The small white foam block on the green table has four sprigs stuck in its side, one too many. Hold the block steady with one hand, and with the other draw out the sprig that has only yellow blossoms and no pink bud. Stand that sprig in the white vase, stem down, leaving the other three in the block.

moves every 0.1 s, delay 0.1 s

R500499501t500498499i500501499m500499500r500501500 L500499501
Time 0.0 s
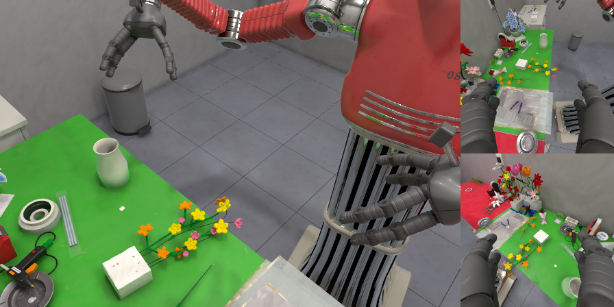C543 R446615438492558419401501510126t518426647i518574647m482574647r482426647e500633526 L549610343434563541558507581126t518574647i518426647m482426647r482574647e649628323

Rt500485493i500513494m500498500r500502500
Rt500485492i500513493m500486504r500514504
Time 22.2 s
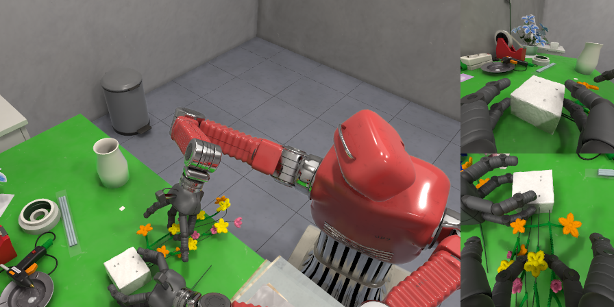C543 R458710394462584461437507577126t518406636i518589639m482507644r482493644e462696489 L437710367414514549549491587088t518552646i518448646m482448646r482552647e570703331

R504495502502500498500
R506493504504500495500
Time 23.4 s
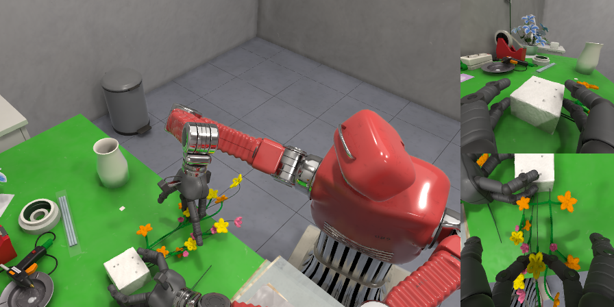C543 R468701401480595475438507578126t518406636i518589639m482506644r482493644e460687483 L437710367414514549549492587088t518552646i518448646m482447647r482551646e570703331

R501499501
hold
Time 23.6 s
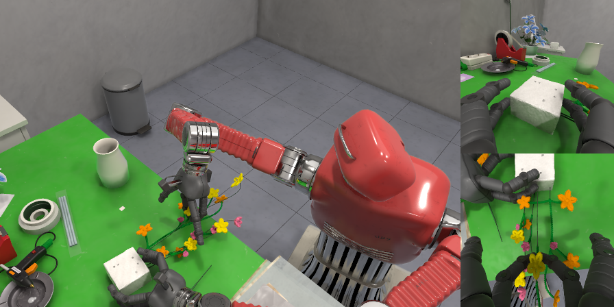C543 R468701401480595475438507578126t518406636i518589639m482506644r482493644e460687483 L437710367414514549549492587088t518552646i518448646m482447647r482551647e570703331

Lm500502500r500498500
hold
R500497501 Lt500502500i500497500m500500499r500501500
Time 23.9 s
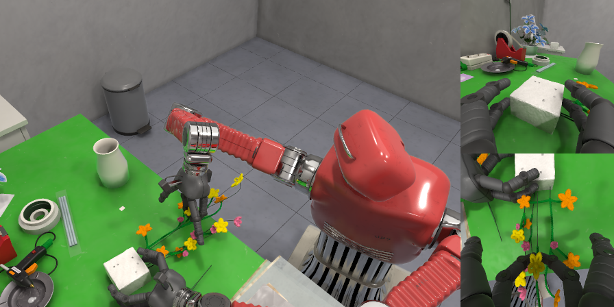C543 R468701401480595475438507578126t518406636i518589639m482506644r482494644e460687483 L437710367414514549549492587088t518552646i518448646m482447647r482551647e570703331

R498493503498504499500 Lt500506500i500494500m500495500r500505500
R496488505497509499500 Lt500508500i500492500m500492500r500509500
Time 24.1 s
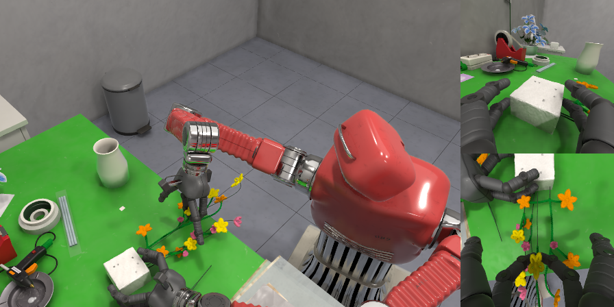C543 R468700401480595475439508579126t518406636i518589639m482506644r482494644e460687483 L437710367414514549549492587092t518554647i518446647m482446646r482552647e570703331

R493482508495515499500 Lm500492500r500509500
R491478510493519499500 Lm500496500r500505500
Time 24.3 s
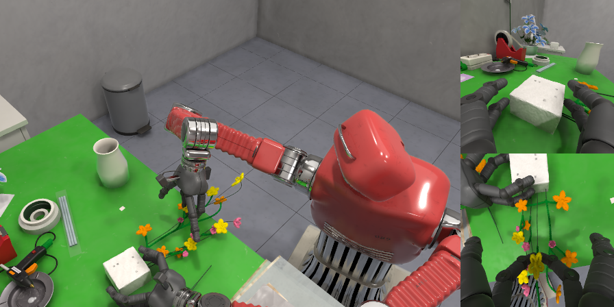C543 R466697402478594474448511584126t518406636i518589639m482506644r482494644e461686484 L437710367414514549549492587102t518559647i518441647m482441647r482559647e570703331

R488476514491523498500
R486477515490524498500
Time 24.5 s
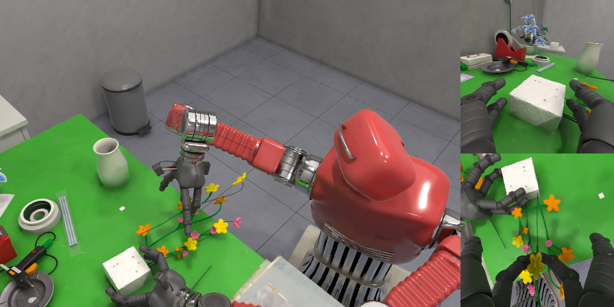C543 R464692405475593472461517591126t518406636i518589639m482506644r482494644e461687485 L437710367414514549549492587104t518560647i518440647m482439647r482560647e570703331

R488481513491521498500
R491486510494515498500
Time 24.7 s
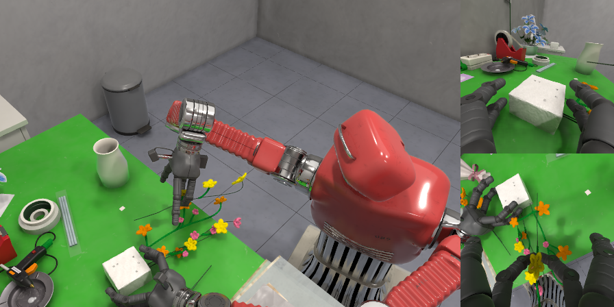C543 R461688408472591470476524594126t518406636i518589639m482506644r482494644e462687486 L437710367414514549549492587104t518560647i518440647m482439647r482560647e570703331

R493488509495512499500
R493488508495512499500
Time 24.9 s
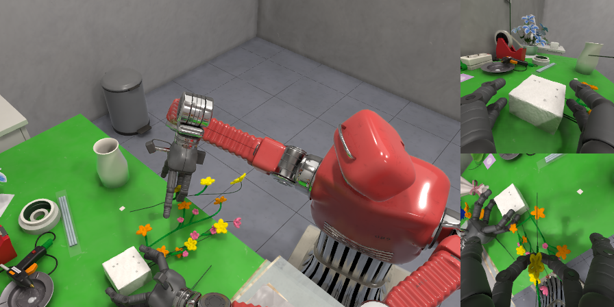C543 R459686409471590469485528595126t518406636i518589639m482506644r482494644e462688486 L437710367414514549549491587104t518560647i518440647m482439647r482560647e570703331

R493489509494512499500 L501498499
R493490508495511499500e504500505 L503498498
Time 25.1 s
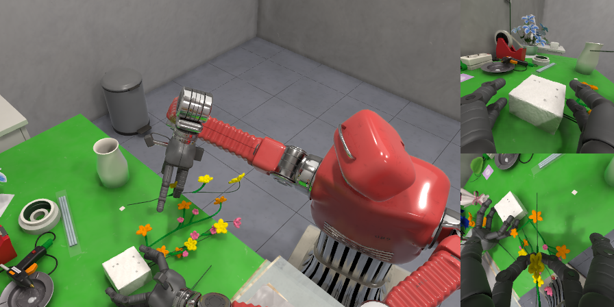C543 R457684411469589468494532595126t518406636i518589639m482506644r482494644e462688487 L437710367414514549549491587104t518560647i518440647m482439647r482560647e570703331

R493490508495510499500e505498508 L504498497
R493489508495510499500e505497508 L505497497
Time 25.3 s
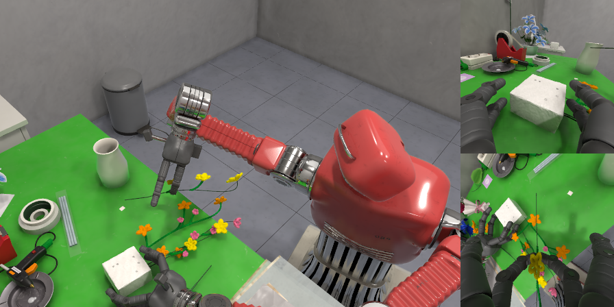C543 R456682412467589467501535594126t518406636i518589639m482506644r482494644e463687489 L438710366414514549549491587104t518560647i518440647m482439647r482560647e571702330

R493489509495510498500e505497507 L504497497
R492490509494511498500e504500506 L505498496
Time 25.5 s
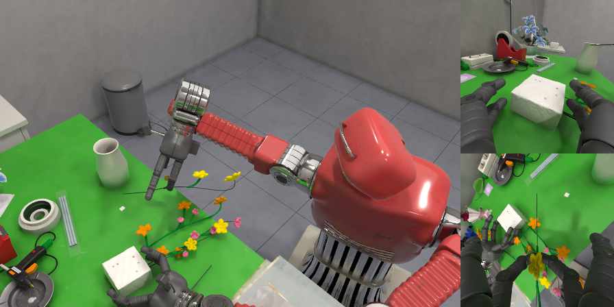C543 R454681414466588467508538592126t518406636i518589639m482506644r482494644e464687490 L439710366414514549549492587104t518560647i518440647m482439647r482560647e571702330

R491489509493512498500e504501507 L507498496
R491487511493513498500e504500507 L509495496
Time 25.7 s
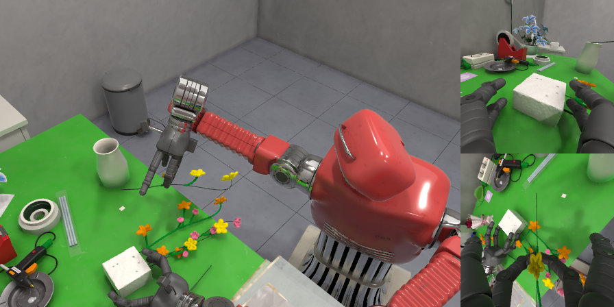C543 R452679415464587465516542589126t518406636i518589639m482506644r482494644e464687491 L440710365414514549549491587104t518560647i518440647m482439647r482560647e573702328

R492487511493513498500e504498506 L509496495
R490488511493514498500e504500507 L511496493
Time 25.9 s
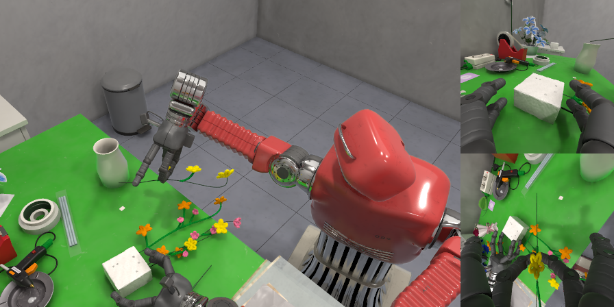C543 R450677417463586465525546585126t518406636i518589639m482506644r482494644e465687492 L442709363414514549549491587104t518560647i518440647m482439647r482560647e574702326

R488486514491516498500e504501507 L516494491
R487485515490517497500e504502507 L519493490499501499500
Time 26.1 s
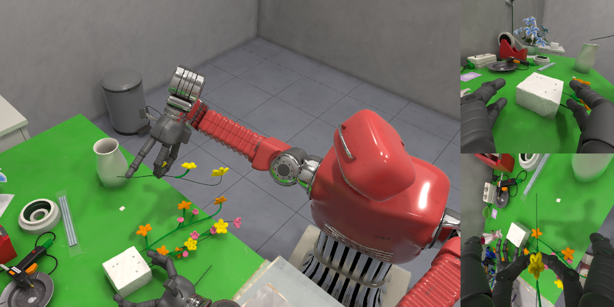C543 R448674420460584464535551579126t518406636i518589639m482506644r482494644e466687494 L445709362414514549548492587104t518560647i518440647m482439647r482560647e577701322

R485483517488519496500e505502508 L521488489496501496500e518472483
R483482519486522495500e504504508 L522482489493501493500
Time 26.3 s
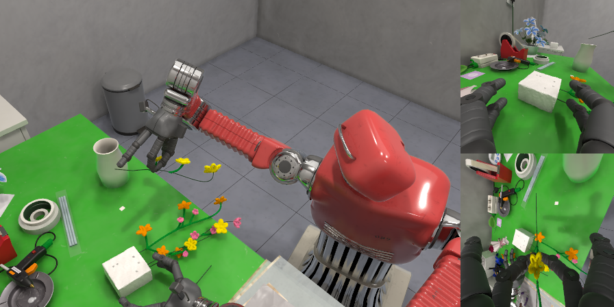C543 R445671423458582462546555570126t518406636i518589639m482506644r482494644e467687495 L449707359415517550549492587104t518560647i518440647m482439647r482560647e580697319

R481481521484523495500e505502508 L521478490491501491500
R481483520484523495500e509500513 L518480492491501489500
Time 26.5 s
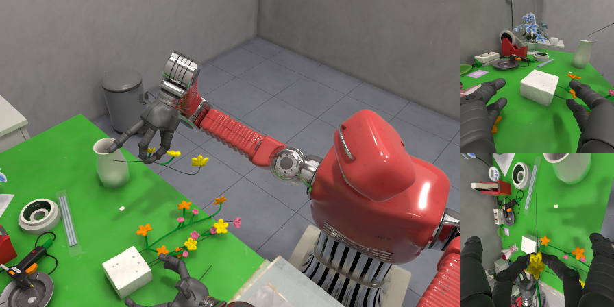C543 R440667427454580460558561554126t518406636i518589639m482506644r482494644e468688497 L454703357416525549549495587104t518560647i518440647m482439647r482560647e584686317

R480484520483523494500e518495523 L517480493490501489500
R481484522482523494500e526488529 L517478492490501489500
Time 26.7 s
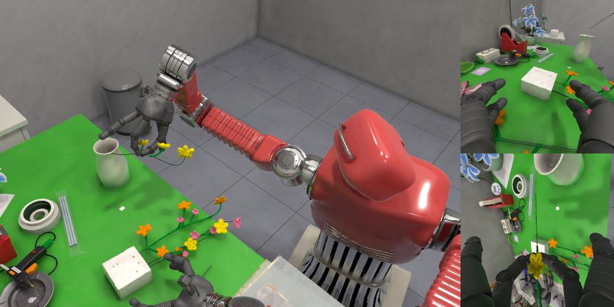C543 R436664431451577459569563536126t518406636i518589639m482506644r482494644e471687501 L457700355419535547549497587104t518560647i518440647m482439647r482560647e586676318

R482485522482522494500e529486529 L514483494492501491500
R480486520482521494500e530485527 L510487495494501493500
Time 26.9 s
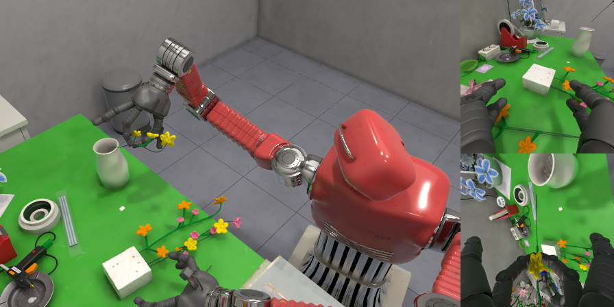C543 R432661435448574457576563516126t518406636i518589639m482506644r482494644e477684507 L460696354422543545549499587104t518560647i518440647m482439647r482560647e588668319

R480487520481521493500e528487523 L506492498
R482487521480521493500e520494516 L503495500498500499500
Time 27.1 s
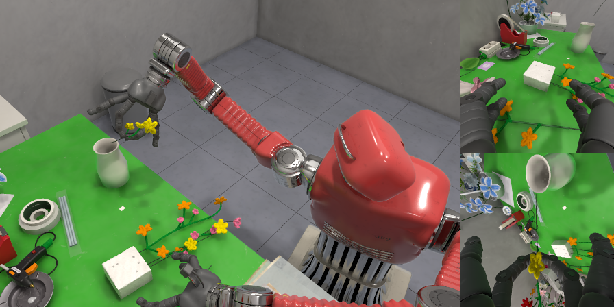C543 R428659439445571455580560496126t518406636i518589639m482506644r482494644e483681512 L462695353423547544550499587104t518560647i518440647m482439647r482560647e588666320

R482489520481520493500
R482490518481519493500
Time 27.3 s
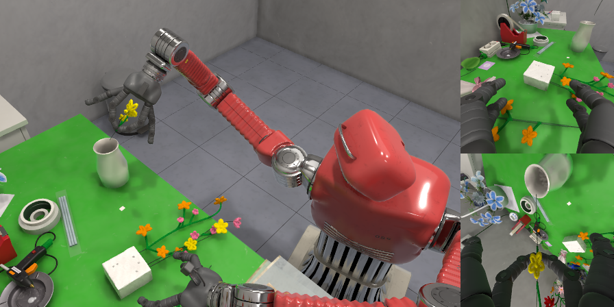C543 R424657443442567454581554476126t518406636i518589639m482506644r482494644e485681514 L462695353423547544550500587104t518560647i518440647m482439647r482560647e589665320

R483491519480519493500
R483492519479518493500
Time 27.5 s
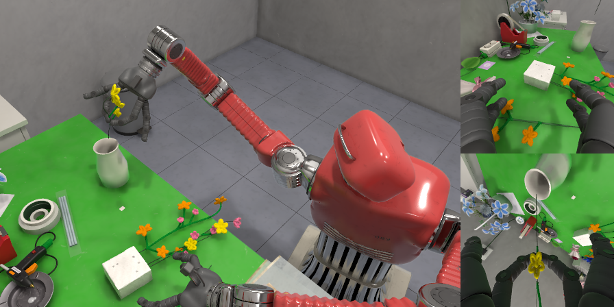C543 R420655447439564453579545459126t518406636i518589639m482506644r482494644e486682515 L462695353423547544550500587104t518560647i518440647m482439647r482560647e589665320

R482494518479518492500
R483495518478518492500
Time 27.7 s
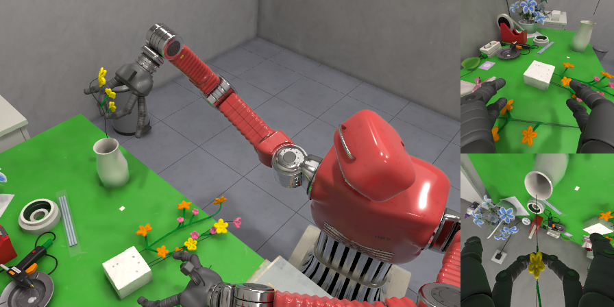C543 R416654450437560451575533443126t518406636i518589639m482506644r482494644e487683516 L462695353423547544550500587104t518560647i518440647m482439647r482560647e589665321

R486495517480516493500
R487496515482514493500
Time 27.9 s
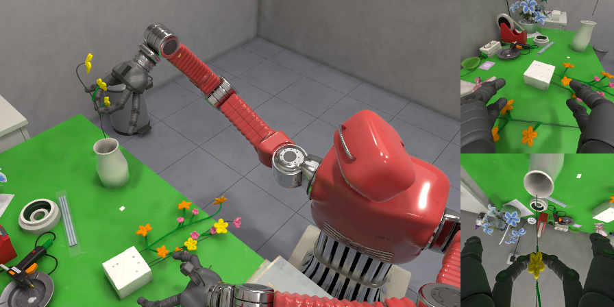C543 R413653454434556450569520430126t518406636i518589639m482506644r482494644e489685517 L462695353423547544550500587104t518560647i518440647m482439647r482560647e589665320

R489498511485511494500
R492499508488508496500
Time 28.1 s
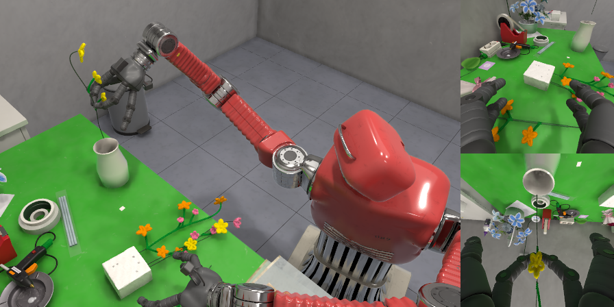C543 R410653456432554450563508423126t518406636i518589639m482506644r482494644e489685518 L462695353423547544550500587104t518560647i518440647m482439647r482560647e589665320

R497498505493505498500
R499498503
